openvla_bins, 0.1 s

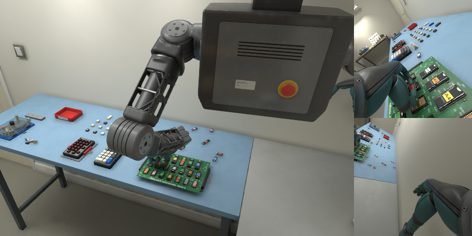R 687 -57 1066, 0 85 53, -60 -42 68, 96, tips 15 -12 123, 21 106 124, 4 106 125, -13 107 122. L -83 216 1151, -1 86 52, 93 20 -30, 4, tips 18 -32 107, 19 -59 108, 7 -44 66, -10 -42 59. Base. Camera 803, 1 -85 -52

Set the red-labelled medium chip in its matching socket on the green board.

128 128 128 128 128 128 255 128 128 128 128 128 128 128 128 128 128 128 128 128 128 128 128 128 128 15 129 130 128 128 126 128 128 128 128 128 128 128 128 128 128
